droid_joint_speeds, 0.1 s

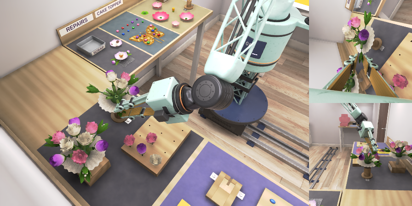R joints -7 55 80 108 -58 -149, 1037 -144 160, 28 -77 -57, -28 50 -82, 23. Torso joints 150. Camera 1332 249 778, -49 -41 -77, -64 77 -1

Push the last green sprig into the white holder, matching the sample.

[0.00, 0.00, 0.00, 0.00, 0.00, 0.00, 0.70, 0.000]
